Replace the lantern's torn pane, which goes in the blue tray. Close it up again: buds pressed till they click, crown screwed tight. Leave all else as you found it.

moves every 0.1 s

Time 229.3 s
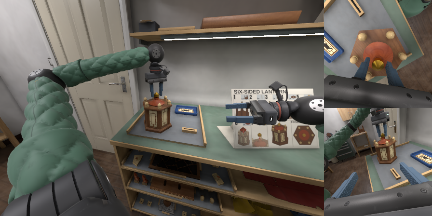C526 R561549345413526542544500590110e674565219 L488550397500600500416500445042e369523366

L500498498500446500500e503483496
L500498498500447500500
L499498499500445500500
L499498499500445501500
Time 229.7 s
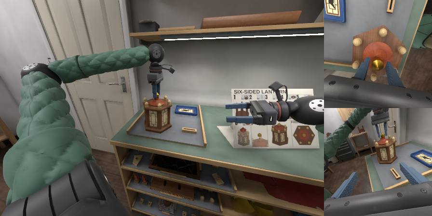C526 R561549345413526542544500590110e674565219 L488550397500600500479500402042e368517363

L500498498500446500500
L500498498500447500500
L499498498500445500500e504476491
L499498498500447500500
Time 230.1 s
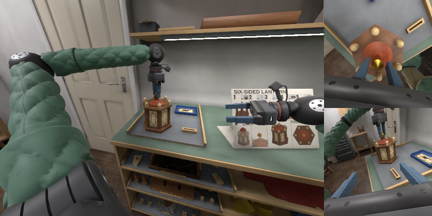C526 R561549345413526542544500590110e674565219 L488550397500600500554500416042e368508358

L500499498500446500500
L500498499500447500500
L500498499500446500500
L500498498500446500500
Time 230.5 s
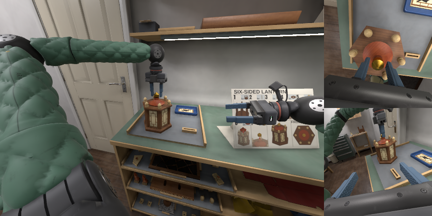C526 R561549345413526542544500590110e674565219 L488550397500600499597500477042e370495352

L500498498501447500500
L500498498501445500500e517458480
L500498498500446500500
L499498499500447500500
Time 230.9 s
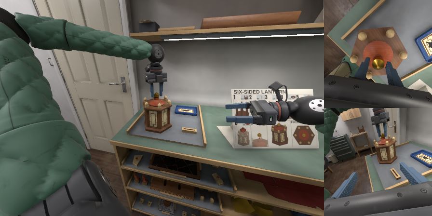C526 R561549345413526542544500590110e674565219 L488550397500600499585501553042e375479342

L499498499500446500500e526458478
L500498499501447500500
L500497498501457500500
L500498498500479500500
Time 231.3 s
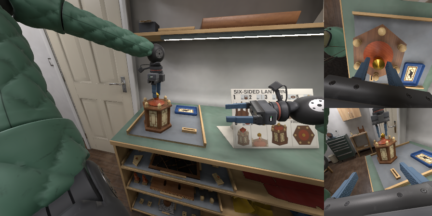C526 R560549346413526542544500590110e674565220 L488550397500600500534500594042e384462332

hold
hold
L500498499501500500460
L500497498501500500460
